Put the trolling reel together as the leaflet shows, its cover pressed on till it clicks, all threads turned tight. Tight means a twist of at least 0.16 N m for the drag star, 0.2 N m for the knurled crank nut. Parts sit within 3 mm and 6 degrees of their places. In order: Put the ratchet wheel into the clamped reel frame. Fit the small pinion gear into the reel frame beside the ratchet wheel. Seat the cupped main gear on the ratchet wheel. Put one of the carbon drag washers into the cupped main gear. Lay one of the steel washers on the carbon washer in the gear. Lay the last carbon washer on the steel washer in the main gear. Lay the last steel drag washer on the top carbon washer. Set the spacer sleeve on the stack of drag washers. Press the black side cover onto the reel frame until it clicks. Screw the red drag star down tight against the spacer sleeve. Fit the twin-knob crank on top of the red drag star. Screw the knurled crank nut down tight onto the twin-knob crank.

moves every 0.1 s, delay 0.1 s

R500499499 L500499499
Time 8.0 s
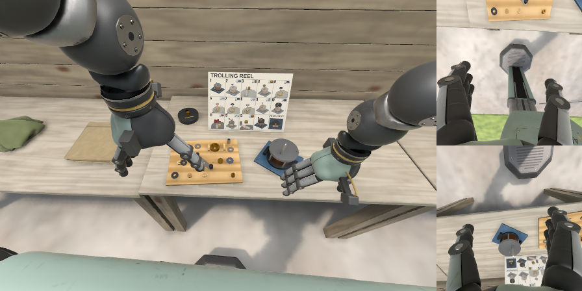C551 R564603304500600500400500507126t500425645i523574647m500574647r477574647e614488266 L470569300500600500600500494126t500576645i523426647m500426647r477426647e396492292 E504551

R500497499 L500497499
R500490499e499491501 L499490498e500491500
R499481499e499482502 L499482498e500483501
R499476498e499478500 L500476498e500478500
R500475498e500478498 L500475499e501478499
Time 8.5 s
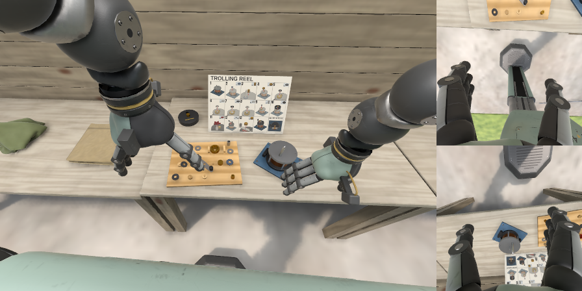C551 R564602304500600499400500507126t500425645i523574647m500574647r477574647e614489266 L470568300500600500600500494126t500576645i523426647m500426647r477426647e396493292 E504551

R500476499e500479499 L499476499e501479500
R500478499e499479501 L499478499e500480501
R499482499e499481504 L500482499e500481502
R499488499e499484507 L500488499e501484504
hold
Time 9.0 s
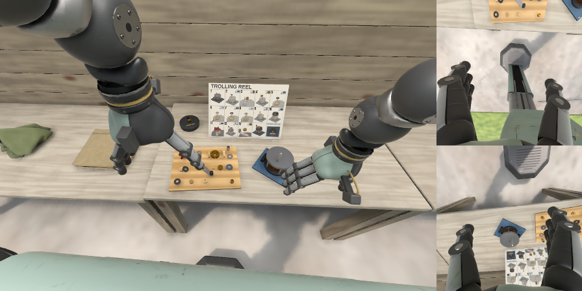C551 R564602304500600500400500507126t500425645i523574647m500574647r477574647e614489265 L471568301500600500600500494126t500576645i523426647m500426647r477426647e396492292 E504551

hold
R500499499
hold
hold
B501500497
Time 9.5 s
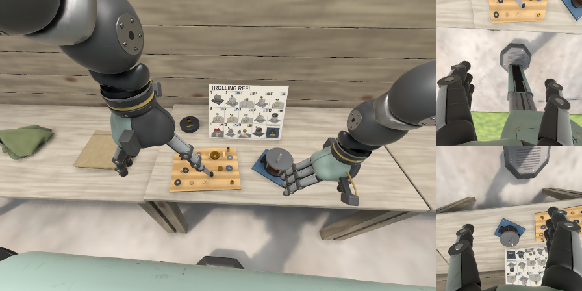C551 R564603304500600499400500507126t500425645i523574647m500574647r477574647e614488266 L470569300500600500600500494126t500576645i523426647m500426647r477426647e396492292 E504551

B507498488
L500500499 B514496474
B522494459
B528492447
B534490437
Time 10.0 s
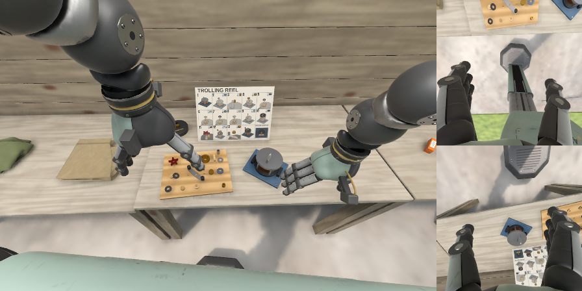C551 R564603304501600500400501507126t500425645i523574647m500574647r477574647e613488269 L471569301500600500600500494126t500576645i523426647m500426647r477426647e395492290 E504551

B536488432
B538488428
B538488428
B535489432
B532489438
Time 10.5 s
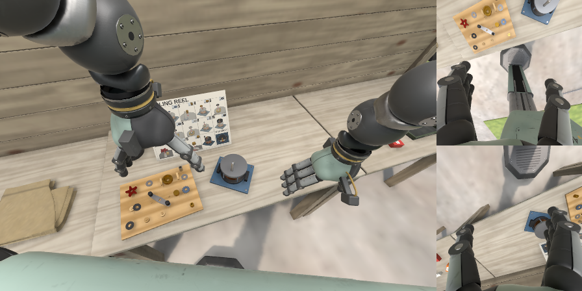C551 R564603303500600499400500507126t500425645i523574647m500574647r477574647e612488267 L471569300500600500600500494126t500576645i523426647m500426647r477426647e394492287 E504551

B526492449
B520494462
B513497476
B505499490
hold
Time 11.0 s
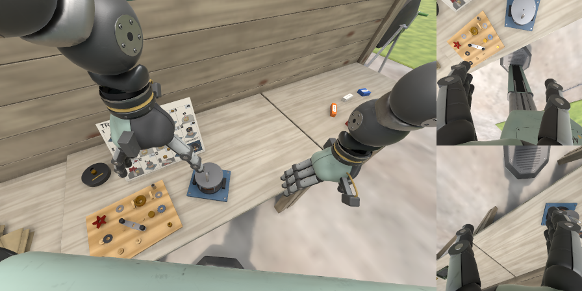C552 R563603303500600499400500507126t500425645i523574647m500574647r477574647e613488264 L470569300500600500600500494126t500576645i523426647m500426647r477426647e395492290 E504551

hold
hold
hold
hold
hold
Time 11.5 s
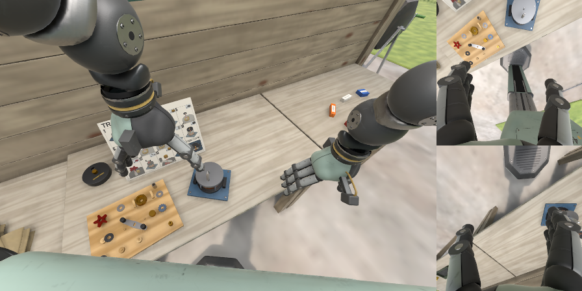C551 R564603304500600499400500507126t500425645i523574647m500574647r477574647e614488267 L471569301500600500600500494126t500576645i523426647m500426647r477426647e396492293 E504551

hold
hold
hold
E502500
E519500
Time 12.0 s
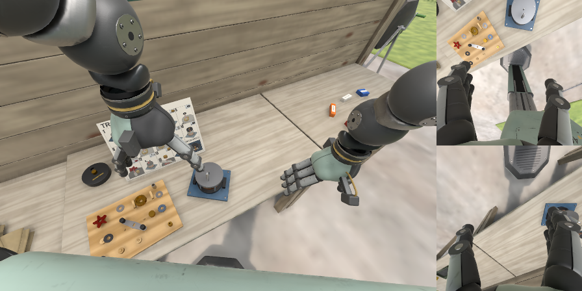C551 R564603304500600500400500507126t500425645i523574647m500574647r477574647e614488266 L471569300500600500600500494126t500576645i523426647m500426647r477426647e396492292 E504551

E548500
E581500
E605500
E613500
E599500
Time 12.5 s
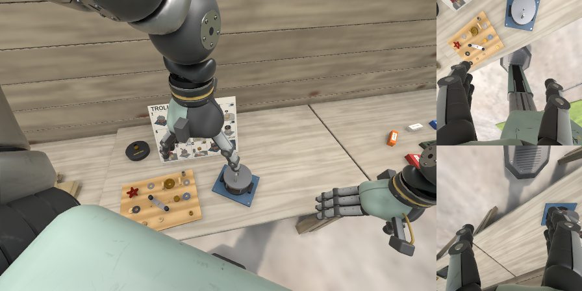C551 R583603278500600499408500540126t500425645i523574647m500574647r477574647e618488225 L495569306500600500592500460126t500576645i523426647m500426647r477426647e422492324 E524551

E568500
hold
hold
hold
hold
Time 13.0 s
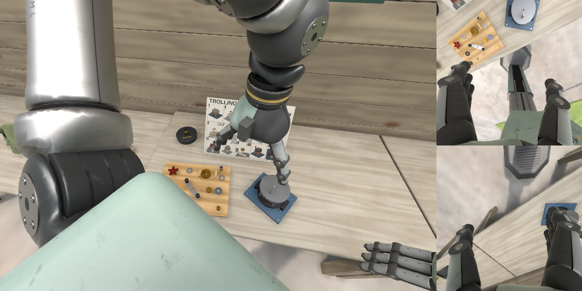C551 R593603251500600499424500565126t500425645i523574647m500574647r477574647e610488191 L516569305500600500576500435126t500576645i523426647m500426647r477426647e452492343 E541551

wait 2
L499494499
L499489499e495492492
L499486499e491486487
L498484499e490485485
L499487499e492488488
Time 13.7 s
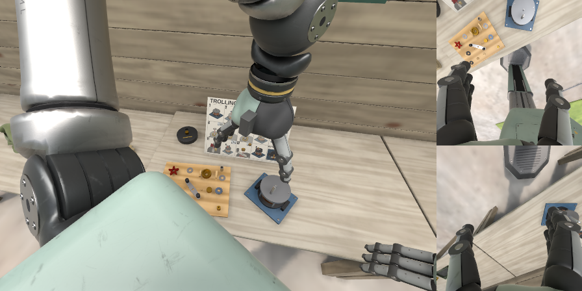C551 R593603251500600499424500565126t500425645i523574647m500574647r477574647e610488191 L516565305500600500576500435126t500576645i523426647m500426647r477426647e450489340 E541551

L499492499e495492491
hold
hold
hold
hold
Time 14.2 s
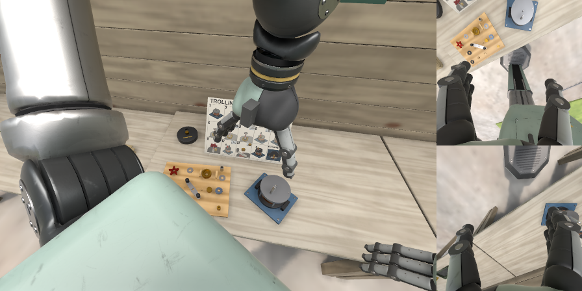C551 R593603251500600499424500565126t500425645i523574647m500574647r477574647e610488191 L516562305500600500576500435126t500576645i523426647m500426647r477426647e447485336 E541551

hold
L497499498
hold
hold
hold
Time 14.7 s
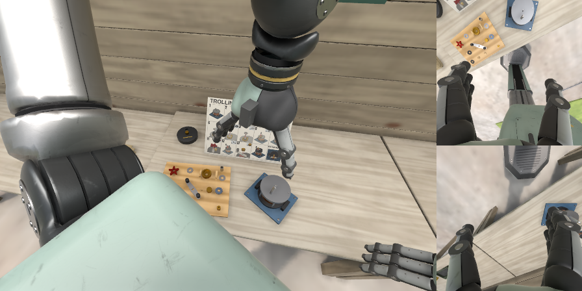C551 R593603251500600499424500565126t500425645i523574647m500574647r477574647e610488191 L516562304500600500576500435126t500576645i523426647m500426647r477426647e447485336 E541551

L499494499
L499489499
L499485499
L499484499
L499487499
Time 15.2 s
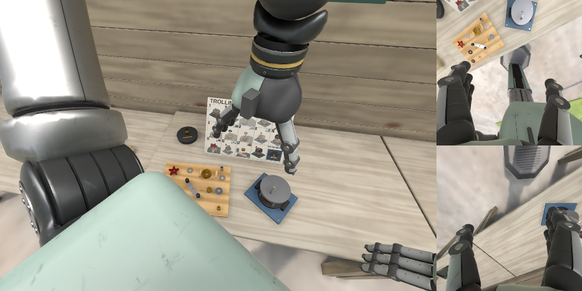C551 R593603251500600499424500565126t500425645i523574647m500574647r477574647e610488191 L516557304500600500576500435126t500576645i523426647m500426647r477426647e446484335 E541551

L499493499
L499497499
hold
hold
hold
L499494499e498495493
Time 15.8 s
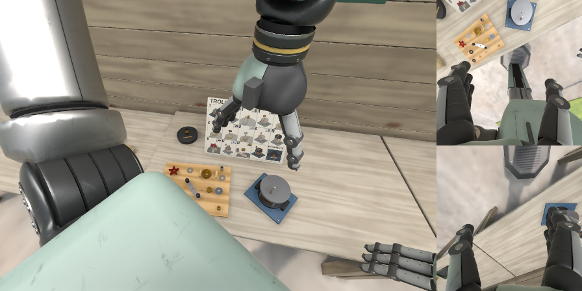C551 R593603251500600499424500565126t500425645i523574647m500574647r477574647e610488191 L516554304500600500576500435126t500576645i523426647m500426647r477426647e445483333 E541551

L499488499e495491488
L499485499e494489485
L499485499e496491487
L499488499
L499492500
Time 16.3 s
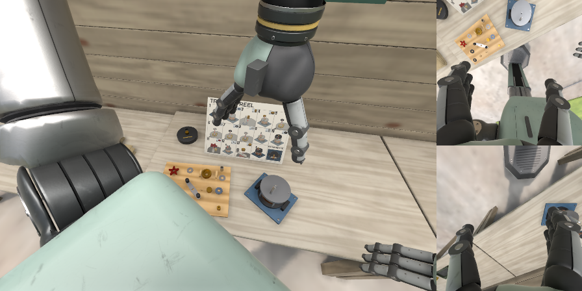C551 R593603251500600499424500565126t500425645i523574647m500574647r477574647e610488191 L516548304500600500576500435126t500576645i523426647m500426647r477426647e443479328 E541551

hold
hold
hold
hold
hold
Li500495498r500495498
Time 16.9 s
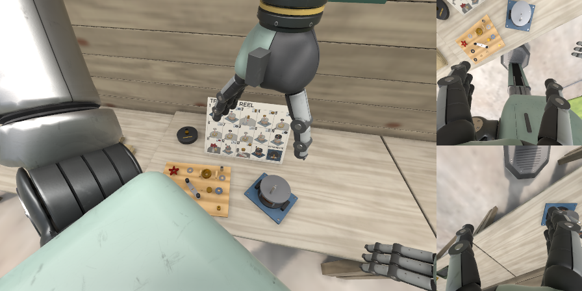C551 R593603251500600499424500565126t500425645i523574647m500574647r477574647e610488191 L516547305500600500576500435126t500576645i523426647m500426647r477426647e443478326 E541551

Li500487494r500487494
Li500477487r500477487
hold
Li500484489r500484489
Li500491492r500491492
Li500494495r500494495
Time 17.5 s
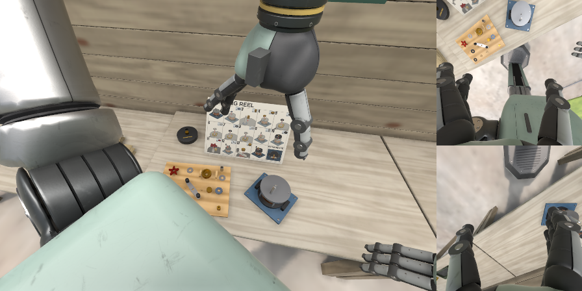C551 R593603251500600499424500565126t500425645i523574647m500574647r477574647e610488191 L516547305500600500576500435126t500576645i523403634m500426647r477403634e443478326 E541551

hold
L499499500t500498500m500502500
L503501506500497500500t500495500m500505500
L506504512500492500500t500492500m500508500
L507516518500482500500t500490500m500510500
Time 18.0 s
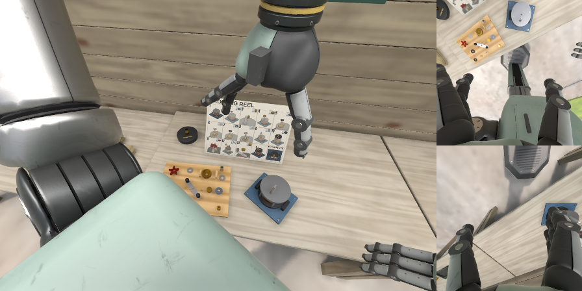C551 R593603251500600499424500565126t500425645i523574647m500574647r477574647e610488191 L517547306500600500577500436126t500574645i523397629m500428647r477397629e443478327 E541551

L506530522500473500500t500489500m500511500
L502540522500467500500t500491500m500511500e506518523
L499544520501465500500t500493500m500511500
L496544517501465499500t500494500m500511500e502517517
L495545514501465499500t500494500m500511500e500514514
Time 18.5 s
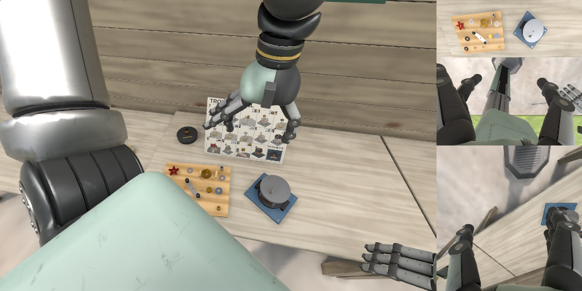C551 R593603251500600499424500565126t500425645i523574647m500574647r477574647e610488191 L519564317499600500598501481098t500560646i523397629m500444647r477397629e447486336 E541551

L494546513500464499500t500493499m500511496e502517515
L494547513500464500500t500492499m500511491
L494549514500464500500t500492499m500511487
L494548514501465500500t500492498m500510487
L493548512501465499500t500491495m500504493
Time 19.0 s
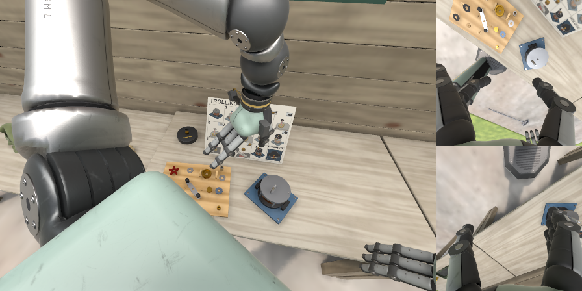C551 R593603251500600500424500565126t500425645i523574647m500574647r477574647e610488191 L517590325499600499589501546071t500551645i523397629m500463639r477397629e449496346 E541551

L492549511500464499500t500491492m500504496
L491549510500464500500t500490490
L491548510501465500500t500490488
L491549509501464500500t500496494
L491550509500464499500t500498496e500541514
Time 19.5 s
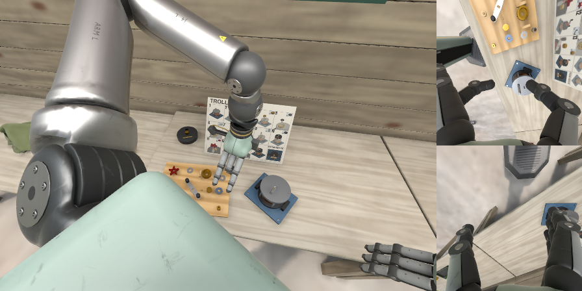C551 R593603251500600499424500565126t500425645i523574647m500574647r477574647e610488190 L513617331499600500541500591049t500536635i523397629m500469631r477397629e452513356 E541551

L490551508500464499500t500499497e495547514
L488551507500465500500t500498498e494547511
L487550506500466500500t500499502i500501501m500505498r500501501e493546507
L486550504501466500500t500501502i500501500m500500499r500501500e493544504
Re501500502 L487543501501470499500t500500501m500502500e493533502
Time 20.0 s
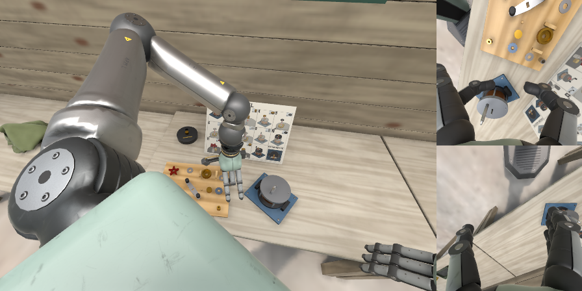C551 R592603251500600499424500565126t500425645i523574647m500574647r477574647e610488190 L507645336499600499475501597045t500533629i523397629m500470630r477397629e450537362 E541551

Re501498504 L487538498500474499500t500499498i500499499m500498501r500499499e491530500
L487531496500480500500i500496496m500498501r500496496e489528499
L487524494500486500500t500499499i500496496r500496496
L490514493501492499500
L493507494501496499500i500498498r500498498
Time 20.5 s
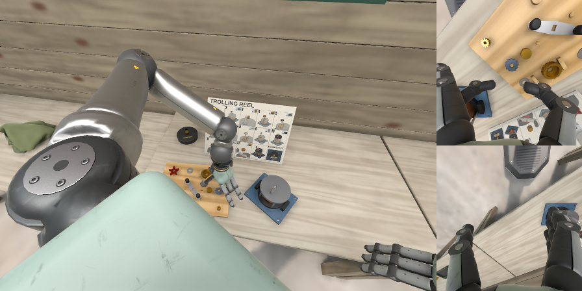C551 R593603251500600499424500565126t500425645i523574647m500574647r477574647e610488191 L500665335499600500436500577045t500532629i523400631m500470631r477400631e445553362 E541551

L497502496500499500500
Li500498498r500498498
hold
hold
hold
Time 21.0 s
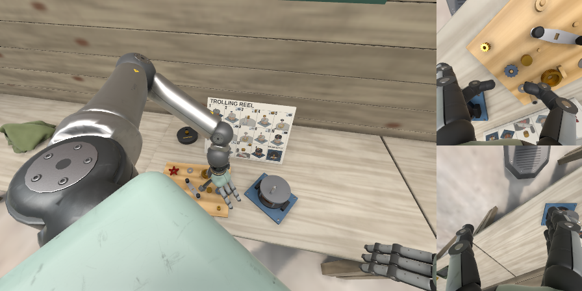C551 R593603251500600499424500565126t500425645i523574647m500574647r477574647e610488191 L499667334500600500433500575045t500532629i523402633m500470631r477402633e444555362 E541551

Li500497498r500497498
hold
Li500496496r500496496
L500499499i500497497r500497497
hold
L500499499
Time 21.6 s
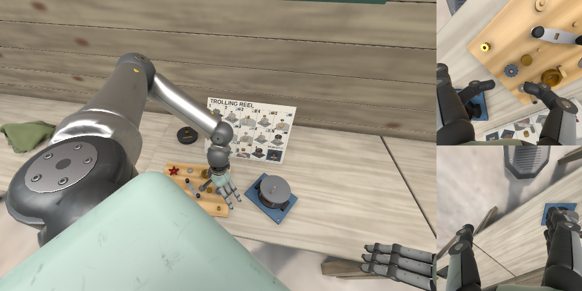C551 R593603251500600499424500565126t500425645i523574647m500574647r477574647e610488191 L499667334500600500433500575045t500532629i523399631m500470631r477399631e444555362 E541551

hold
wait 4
L500506500
L500514501
L501523502
L501528503
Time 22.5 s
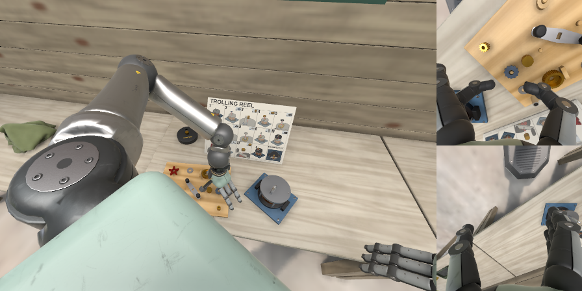C551 R593603251500600499424500565126t500425645i523574647m500574647r477574647e610488191 L499670334500600500433500575045t500532629i523398629m500470631r477398629e445556362 E541551

L500527503
L500522502t500496500m500502500
L500514500t500493500m500505500
L499509499e505504500
Lt500495500m500505500e504499501
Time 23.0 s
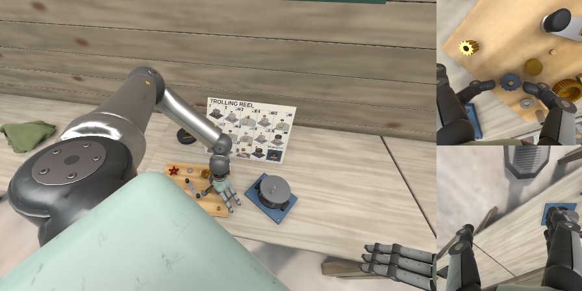C551 R593603251500600499424500565126t500425645i523574647m500574647r477574647e610488191 L499683336499600500434500575041t500530629i523398629m500471631r477398629e448564361 E541551

Lt500497500m500505500
Lt500502500m500505500
Lm500505500
Lt500500499m500502499
Lt500496498i500505504m500503498r500505504
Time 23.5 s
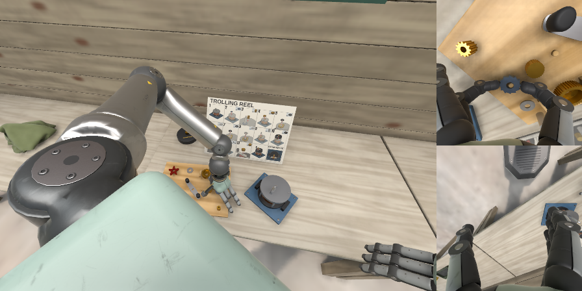C551 R593603251500600499424500565126t500425645i523574647m500574647r477574647e610488190 L500683336500600500434500575033t500528630i523398629m500477631r477398629e449563361 E541551

Li500506505r500506505
Lt500495498i500506505m500505498r500506505
Lt500496499i500506505r500506505
Li500507505r500507505
Li500507505r500507505
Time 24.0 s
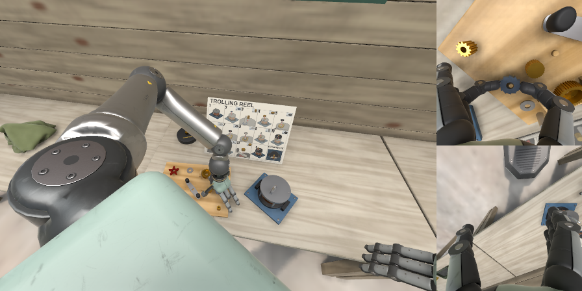C551 R593603251500600499424500565126t500425645i523574647m500574647r477574647e610488190 L499684336500600500434500575031t500526628i523404635m500478630r477404635e449563361 E541551

Li500507504r500507504
L500498499i500507504r500507504
L500493499
L500486498i500507504r500505503
L501478492500499500500
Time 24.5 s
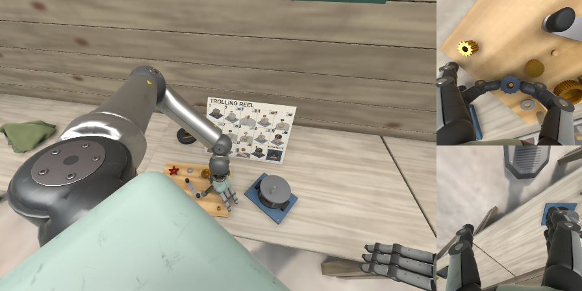C551 R593603251500600499424500565126t500425645i523574647m500574647r477574647e610488190 L500682336500600500433500575031t500526629i523412640m500478630r477414641e448563361 E541551

L505471486500498500500
L517464481499496500500
L529458478498494501500
L538458479497493501500e541479503
L544461481497492501500
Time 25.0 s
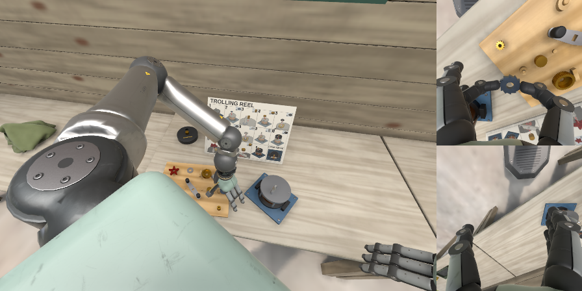C551 R593603251500600499424500565126t500425645i523574647m500574647r477574647e610488191 L507666328500600498429501571031t500526629i523417642m500478630r477418643e454556362 E541551

L548463484497491502500
L549466487496491502500
L550469491496490501500
L548474494497491501500
L543480498497492501500e533489491
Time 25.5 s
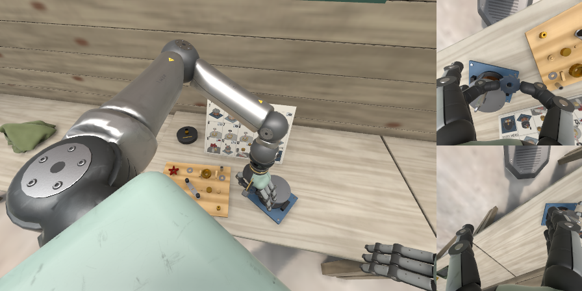C551 R592603251500600499424500565126t500425645i523574647m500574647r477574647e610488190 L532647321498600492418503557031t500526629i523417642m500478630r477418643e476547361 E541551

L539484502497493501500e530484490
L530491506498495501500e525484490
L523496509499496500500e516491493
L512500509
L505501507
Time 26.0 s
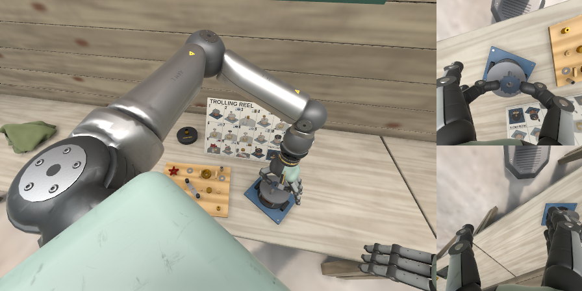C551 R592603251500600499424500565126t500425645i523574647m500574647r477574647e609488191 L552640323497599488412503547031t500526629i523417642m500478630r477418643e491540356 E541551

hold
L498500501
hold
hold
hold
